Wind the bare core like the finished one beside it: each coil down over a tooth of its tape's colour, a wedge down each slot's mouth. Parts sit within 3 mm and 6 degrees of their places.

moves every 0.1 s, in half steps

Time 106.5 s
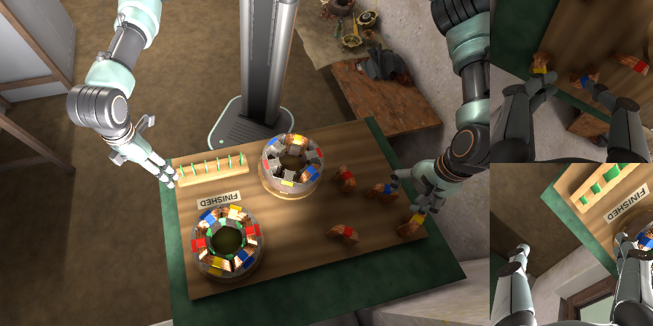C563 R439644320500600500591500458126t500425646i512574647m488574647e448576399 L603652302500600500430500571043t500530646i512471647m488471647e613581383

L566514440
L551520455
L529526475
L513524491
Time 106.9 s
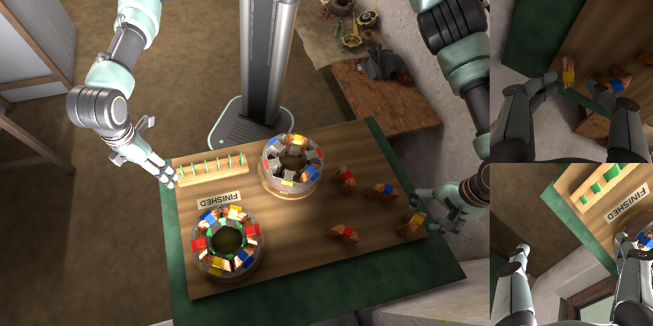C563 R439644320500600500591500458126t500425646i512574647m488574647e448576399 L612657294500600500430500572043t500530646i512471647m488471647e603583372

L504518500
L502508502
L498502502500500500500
L498498502
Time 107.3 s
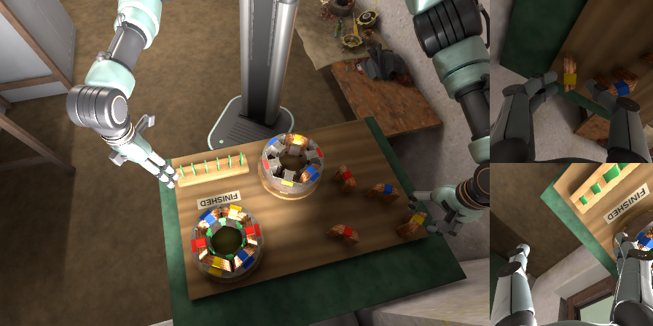C563 R439644320500600500591500458126t500425646i512574647m488574647e448576399 L613660293500600500430500572043t500530646i512471647m488471647e600584371

hold
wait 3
L500496504
L499496506
hold
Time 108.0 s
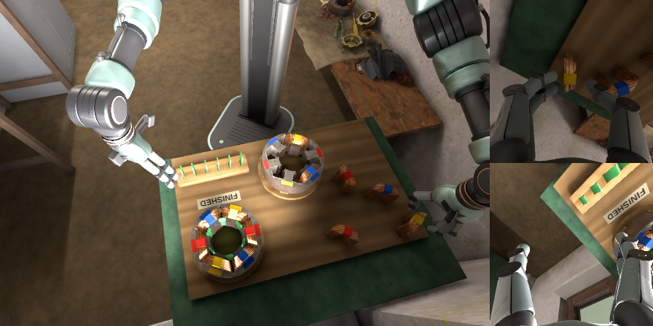C563 R439644320500600500591500458126t500425646i512574647m488574647e448576399 L613659293500600500430500572043t500530646i512471647m488471647e601584371

hold
hold
L502502502500496500500t500495500i500506500m500506500
L502510502498494500500
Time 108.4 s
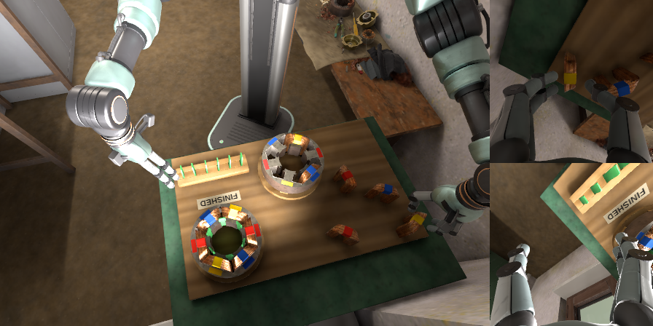C563 R439644320500600500591500458126t500425646i512574647m488574647e448576399 L613660293500600500429500571038t500528646i512473647m488473647e600584370

L502520502t500494500i500506500m500506500
L502526504500498500500t500494500i500506500m500506500
L500522504t500494500i500506500m500506500
L498514504t500494500i500506500m500506500
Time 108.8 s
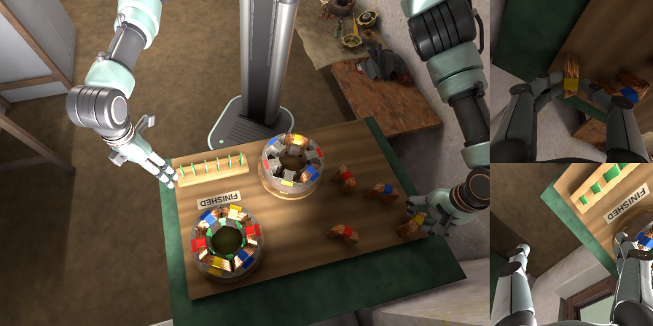C563 R439644320500600500591500458126t500425646i512574647m488574647e448576399 L614665293500600500428500570024t500521646i512480647m488480647e598584369

L500506504t500494500i500506500m500506500
L500500504t500495500i500506500m500506500
Lt500499499i500502499m500502499
Lt500495498i500504498m500504498
Lt500491496i500507497m500507497
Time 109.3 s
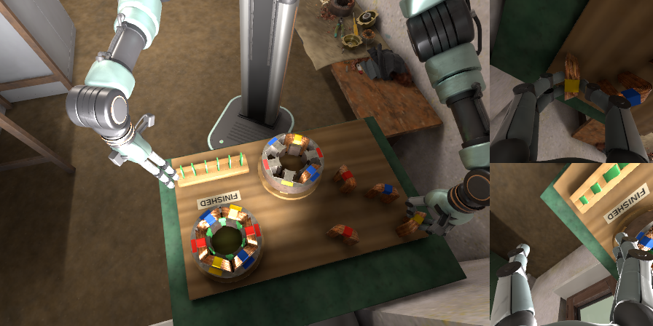C563 R439644320500600500591500458126t500425646i512574647m488574647e448576399 L614666294500600500428500570018t500518646i512484647m488484647e597585369

Lt500488496i500508497m500508497
Lt500489496i500508497
Lm500508497
hold
R500486504e498484498 L500486502e495488493
R500470504e498468498 L498468502e495472493
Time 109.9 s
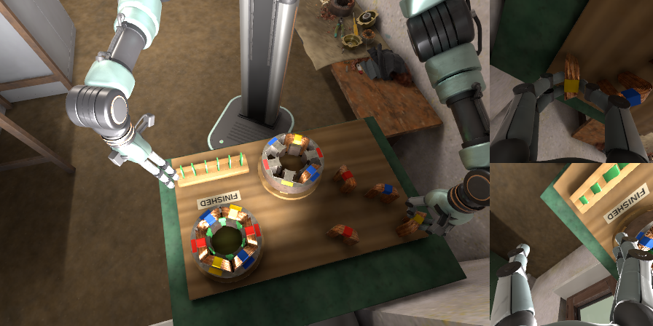C563 R439643320500600500591500458126t500425646i512574647m488574647e448575399 L614666294500600500428500570016t500517645i512484647m488484646e597584368

R499456506e498456498 L498454504e496460496
R499456508e498452498 L499450506e496456498
R499464508e496454496 L499456506e495460493
R499478506e496468496 L500472504e493476493
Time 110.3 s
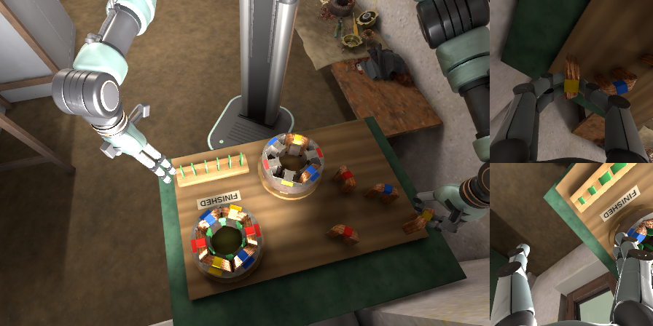C563 R439635320500600500591500458126t500425646i512574647m488574647e448567399 L614657294500600500428500570016t500517645i512484647m488484646e597575369

R498492504
L498496502
hold
hold
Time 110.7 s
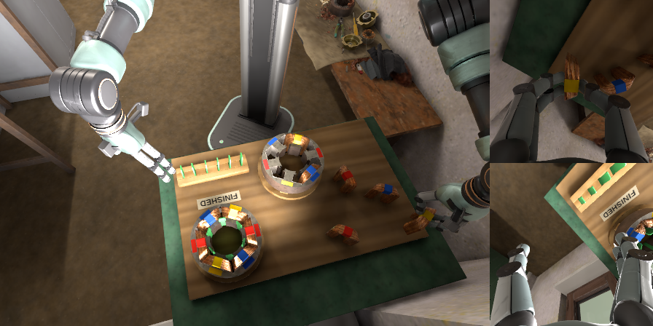C563 R439634320500600500591500458126t500425646i512574647m488574647e448566399 L614657293500600500428500570016t500517645i512484647m488484646e597575368

L497480506
L495464506500502500500
L487442509498512500500
L472424513498522500500
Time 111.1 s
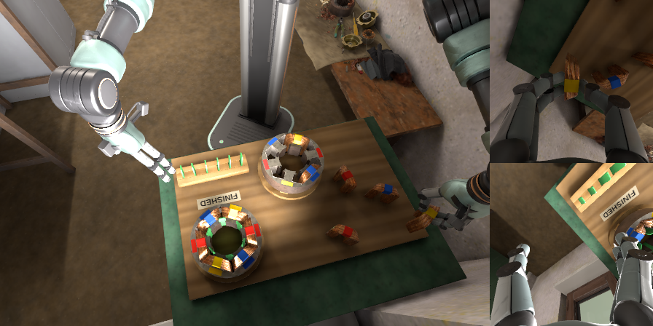C563 R439634320500600500591500458126t500425646i512574647m488574647e448566399 L612651294500600499431500572016t500517645i512484647m488484646e601574371

L454426521500528500500
L437442526500528500500
L421460530500530500500
L406470535500534500500
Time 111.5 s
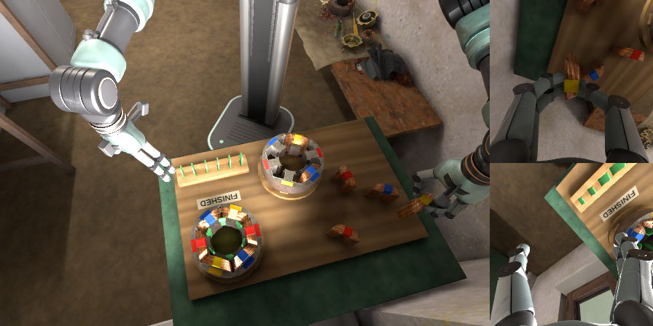C563 R439634320500600500591500458126t500425646i512574647m488574647e448566399 L600639298501600499447501585016t500517645i512484647m488484646e608572378

L398482538500536500500
L393490539500536500500
L393496541500536502500
L391496541500536502500
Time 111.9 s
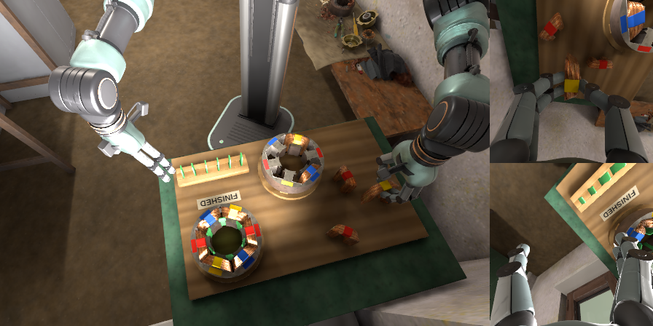C563 R439634320500600500591500458126t500425646i512574647m488574647e448566399 L578637306500600499472501596016t500517645i512484647m488484646e605579382

L393496539500536500500
L394494537500536500500
L393496539500536500500
L391496541498536500500
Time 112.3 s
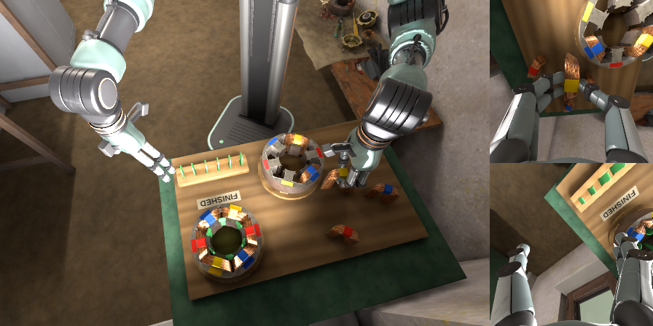C563 R439634320500600500591500458126t500425646i512574647m488574647e448566399 L555637314500600499498501600016t500517645i512484647m488484646e590591386

L395498539498536500500
L398504538500534502500
L416514532500528502500
L437524524500522500500
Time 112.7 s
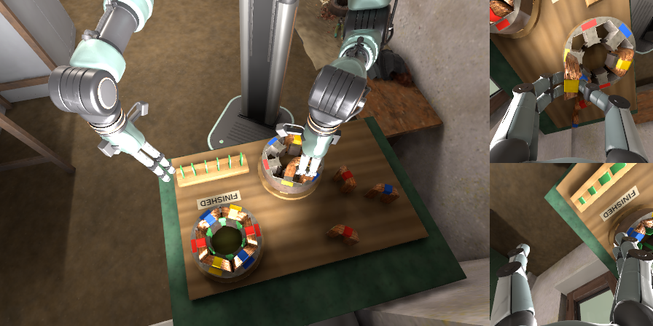C563 R439634320500600500591500458126t500425646i512574647m488574647e448566399 L535639322499600498522502597016t500517645i512484647m488484646e570601392

L468530515500514500500
L491528505
L500520502
L500510502
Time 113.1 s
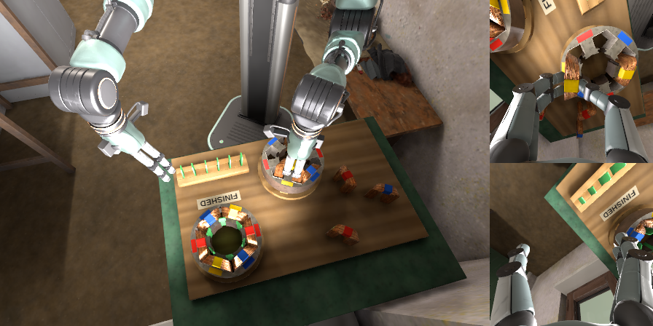C563 R439634320500600500591500458126t500425646i512574647m488574647e448566399 L531645323499600498529502596016t500517645i512484647m488484646e565603395

hold
L500496504
hold
hold
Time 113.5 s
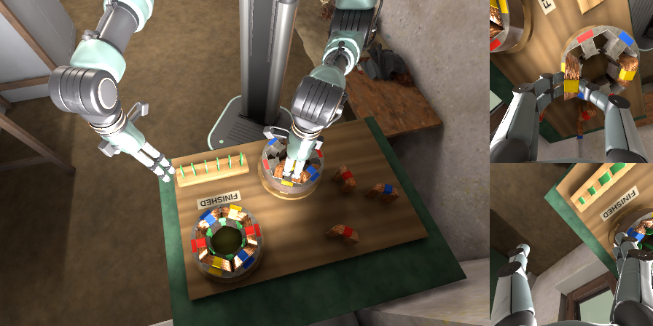C563 R439634320500600500591500458126t500425646i512574647m488574647e448566399 L531646323499600498528502596016t500517645i512484647m488484646e565603395

hold
hold
L500496502
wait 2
L504498502
L506500503
L506500505
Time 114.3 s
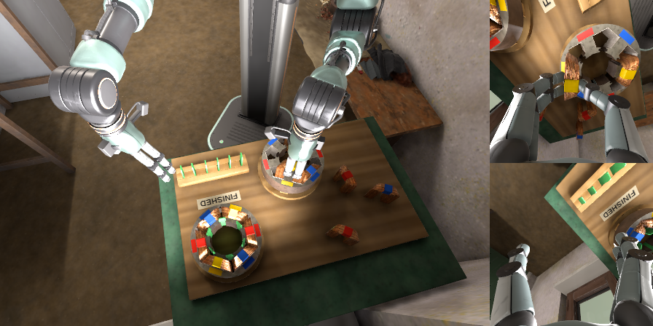C563 R439634320500600500591500458126t500425646i512574647m488574647e448566399 L531646323499600498528502596016t500517645i512484647m488484646e566603395

L502500502
L500500502
L498500502
L498504504
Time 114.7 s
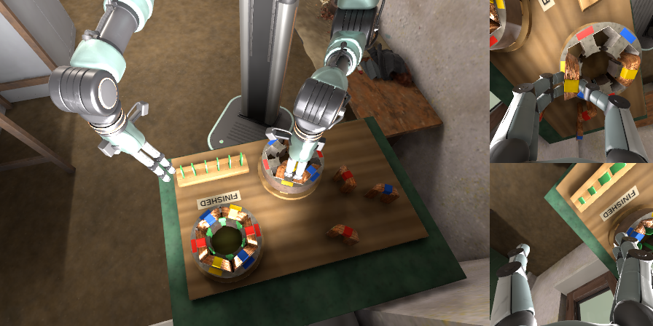C563 R439634320500600500591500458126t500425646i512574647m488574647e448566399 L532647323499600498528502596016t500517645i512484647m488484646e566603395

L498508502
L500518502
L500528502502498498500
L500538502
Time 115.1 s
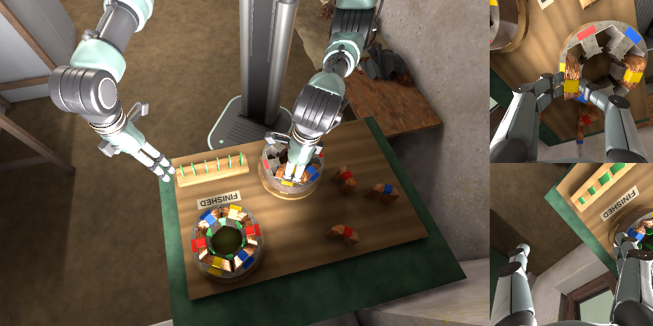C563 R439634320500600500591500458126t500425646i512574647m488574647e448566399 L532652323499600499528501596016t500517645i512484647m488484646e565603396

L498540502
L498534504
L500524504
L500516502
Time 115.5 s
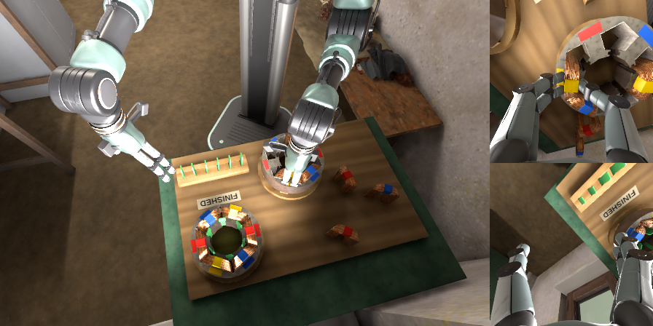C563 R439634320500600500591500458126t500425646i512574647m488574647e448566399 L532660323500600499528501596016t500517645i512484647m488484646e564603397

L500506502
hold
hold
Lt500494498i500504499m500504499
L500492502t500499500i500501500m500501500
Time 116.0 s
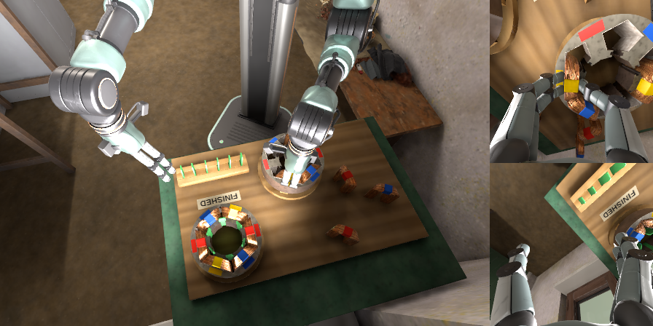C563 R439634320500600500591500458126t500425646i512574647m488574647e448566399 L532661323499600499528501596016t500517645i512484647m488484647e564604397

L500480502t500502500i500499500m500498500
L504470498t500503500i500497500m500497500
L516464486500504500500t500504500i500496500m500496500
L531466469500506500500t500507500i500492500m500492500
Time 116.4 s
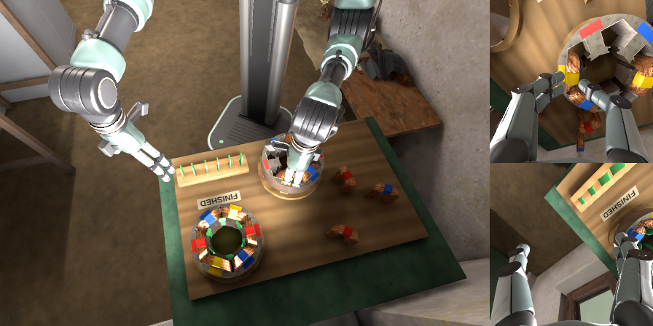C563 R439634320500600500591500458126t500425646i512574647m488574647e448566399 L533656322499600499529501596022t500520646i512481647m488481647e566603395

L550472449502508500500t500510500i500490500m500490500
L567482433502510500500
L576490421500510500500
L576496421500510500500
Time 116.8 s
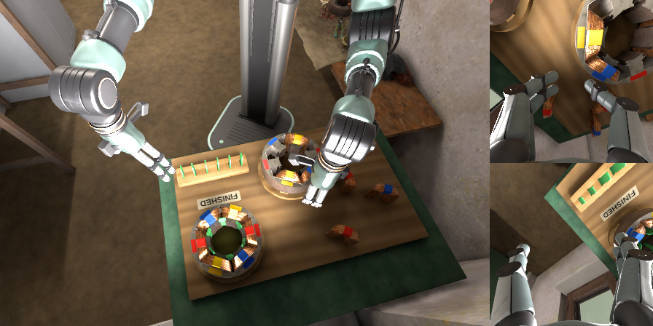C563 R439634320500600500591500458126t500425646i512574647m488574647e448566399 L546653308499600500535500594041t500530646i512472647m488472647e573596383

L576496421498512500500
L574498423498512498500
L567508433498510498500
L556518443500508500500
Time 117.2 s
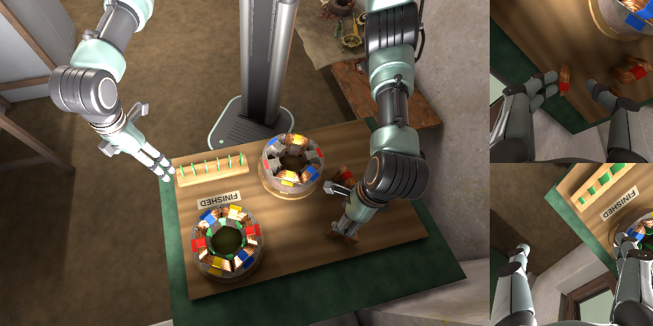C563 R439634320500600500591500458126t500425646i512574647m488574647e448566399 L562653291500600500542500591042t500530646i512471647m488471647e575587369

L534526467500506500500
L514526485
L502518500
L500508504498500498500
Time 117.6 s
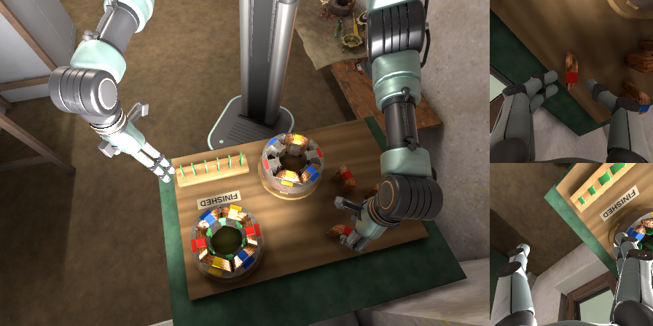C563 R439634320500600500591500458126t500425646i512574647m488574647e448566399 L566659286499600501545500589042t500530646i512471647m488471647e572583363

hold
hold
hold
L500504504500498500500t500495500i500505500m500505500
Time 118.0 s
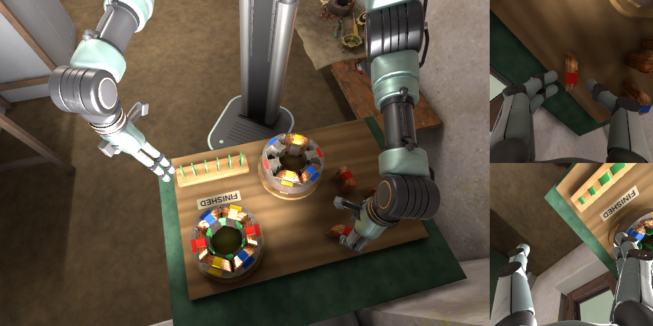C563 R439634320500600500591500458126t500425646i512574647m488574647e448566399 L566659286500600500545500589042t500530646i512471647m488471647e572583364

L498512504500496500500i500506500m500506500
L498520504t500494500i500506500
L498524504498498500500t500494500i500506500m500506500
L498522504t500494500i500506500m500506500
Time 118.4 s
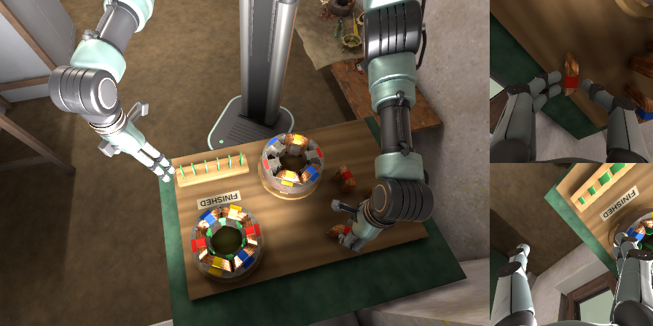C563 R439634320500600500591500458126t500425646i512574647m488574647e448566399 L566664286500600500543500590030t500524646i512478647m488477647e570583363

L500514504t500494500i500506500m500506500
L500506504t500494500i500506500m500506500
L500500504t500495500i500506500m500506500
Lt500499500i500501500m500503500
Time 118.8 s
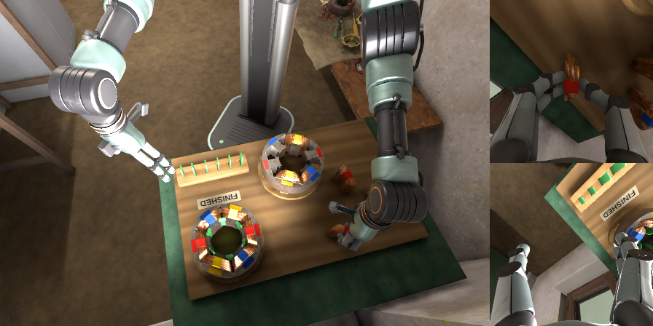C563 R439634320500600500591500458126t500425646i512574647m488574647e448566399 L566667286500600500543500590018t500518646i512483648m488483647e569582362

Lt500495498i500504498m500503498
Lt500491496i500507497m500506497
Lt500488495i500509496m500508496
hold
Li500509497m500509497
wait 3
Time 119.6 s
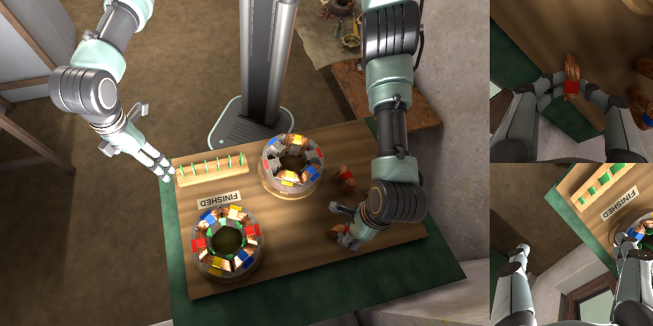C563 R439634320500600500591500458126t500425646i512574647m488574647e448566399 L566667286500600500543500590016t500517645i512484647m488484646e569582362

L498494504
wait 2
L500494504
hold
L500490504
L500484504
L499466506500502500500
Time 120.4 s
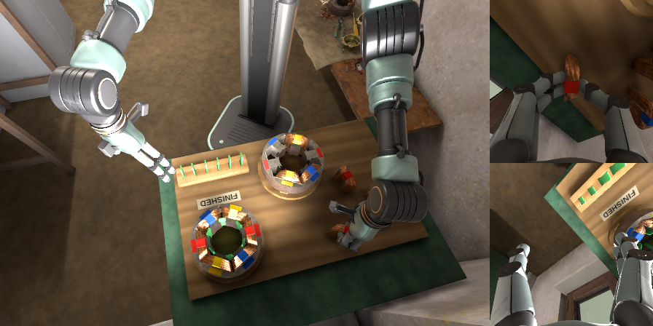C563 R439634320500600500591500458126t500425646i512574647m488574647e448566399 L566666286500600500543500590016t500517645i512484647m488484646e569583362

L497442508500508500500
L493424511500516500500
L484414518500524500500
L477416526500526500500
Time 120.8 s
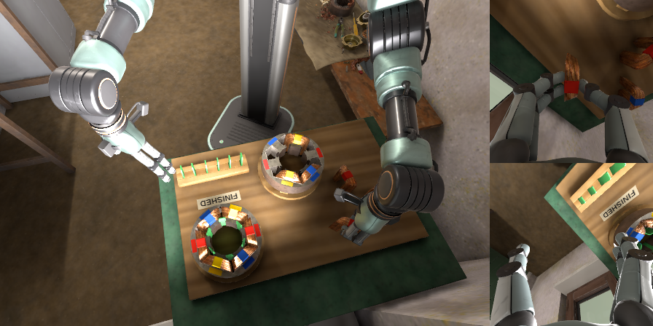C563 R439634320500600500591500458126t500425646i512574647m488574647e448566399 L565652288500600500552500585016t500517645i512484647m488484646e575585367

L470426533500526502500
L464440540500524502500
L457452548500524500500
L446464559500526500500
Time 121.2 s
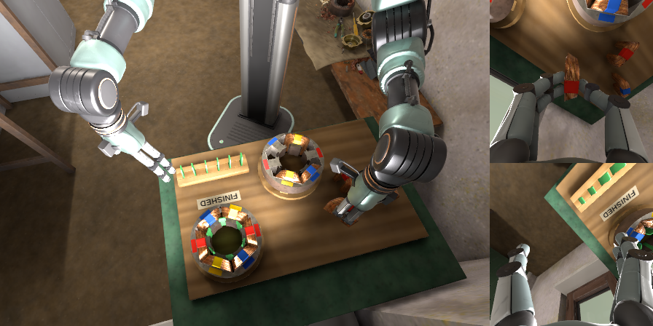C563 R439634320500600500591500458126t500425646i512574647m488574647e448566399 L557639296500600499567501574016t500517645i512484647m488484646e579588373

L439478566500528500500
L432488573500532502500
L426494579500534502500
L423496581500534500500
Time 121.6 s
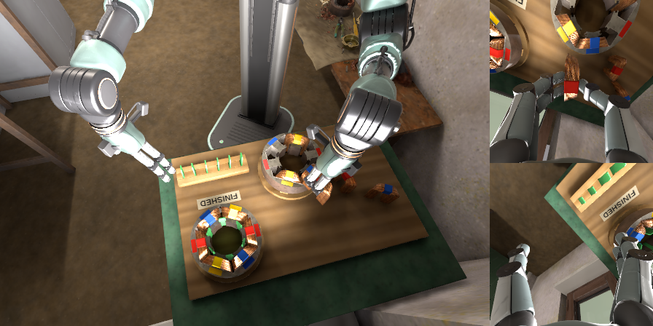C563 R439634320500600500591500458126t500425646i512574647m488574647e448566399 L543637310499600499582502557016t500517645i512484647m488484646e576596382

L423496581500534500500
L425498581500534502500
L426502579500532502500
L437510570500528500500
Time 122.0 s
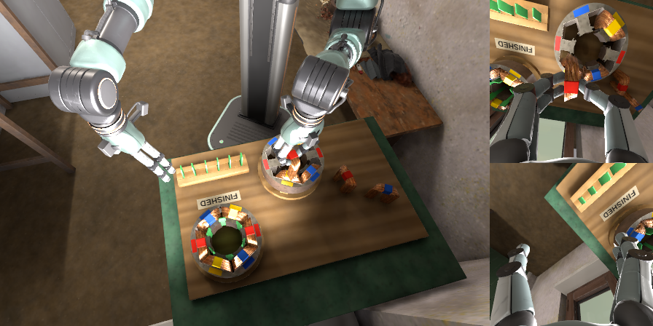C563 R439634320500600500591500458126t500425646i512574647m488574647e448566399 L527637327498600499594503535016t500517645i512484647m488484646e563603396

L452524551502522500500
L473530529502514500500
L491530513
L500522504500502500500
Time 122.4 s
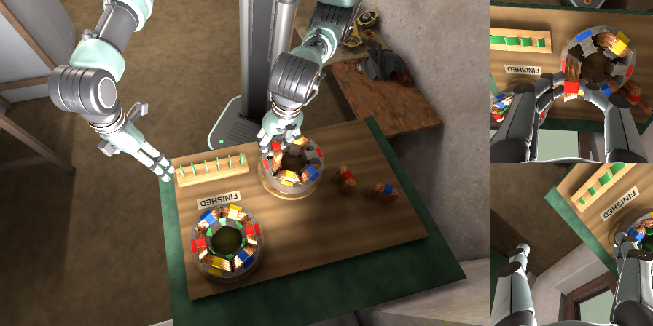C563 R439634320500600500591500458126t500425646i512574647m488574647e448566399 L521643335498600500597502524016t500517645i512484647m488484646e555606404

L500512500
L500504502
hold
hold
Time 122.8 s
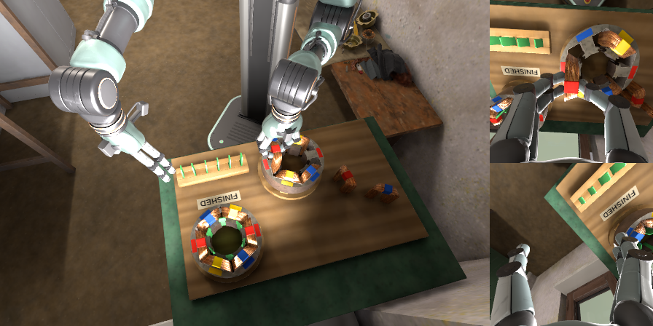C563 R439634320500600500591500458126t500425646i512574647m488574647e448566399 L521646335498600500597502523016t500517645i512484647m488484646e555606405

hold
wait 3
L500498500
hold
L500498502
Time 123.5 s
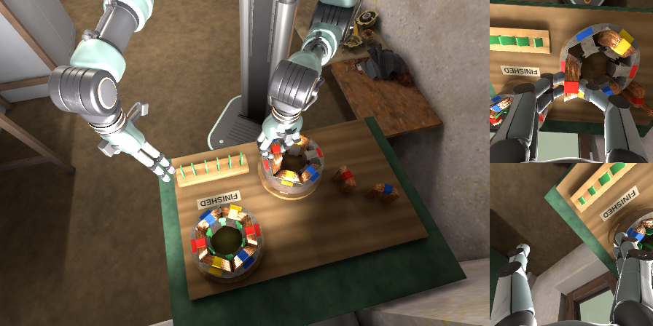C563 R439634320500600500591500458126t500425646i512574647m488574647e448566399 L521646334498600500597502523016t500517645i512484647m488484646e555606404

hold
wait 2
L500498502
L500502502
L500506502
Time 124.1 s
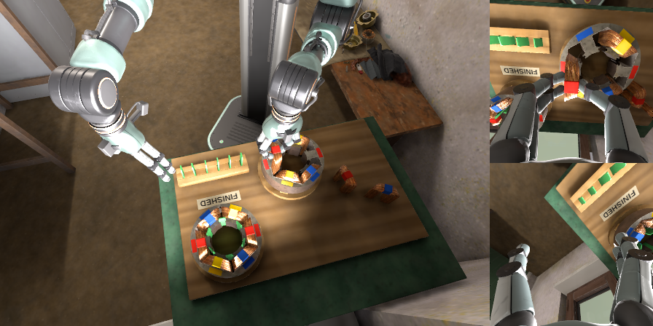C563 R439634320500600500591500458126t500425646i512574647m488574647e448566399 L521647334498600500597502523016t500517645i512484647m488484646e555606405

L500508504
L500510504
L498520504496498498500
L497530506
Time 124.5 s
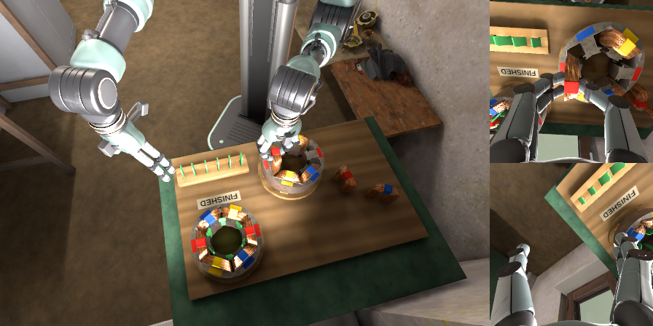C563 R439634320500600500591500458126t500425646i512574647m488574647e448566399 L521650334498600499597502524016t500517645i512484647m488484646e555606406

L497536506496498498500
L500540504
L498536502
L500526502
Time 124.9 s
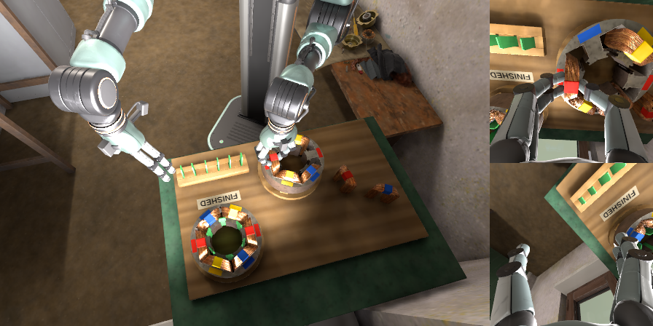C563 R439634320500600500591500458126t500425646i512574647m488574647e448566399 L520659335500600498597501525016t500517645i512484647m488484646e554606408

L500514502
L500506502
L500500502
hold
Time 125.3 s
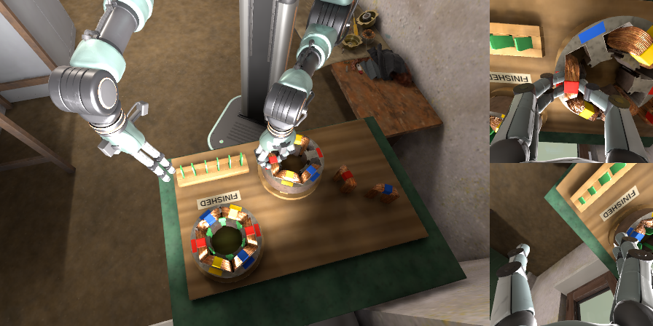C563 R439634320500600500591500458126t500425646i512574647m488574647e448566399 L520662335499600497597501525016t500517645i512484647m488484646e554606409

hold
Lt500494498i500505499m500504499
L500492502t500499500i500501500m500501500
L500482502t500502500i500499500m500499500
L502472502t500503500i500497500m500497500
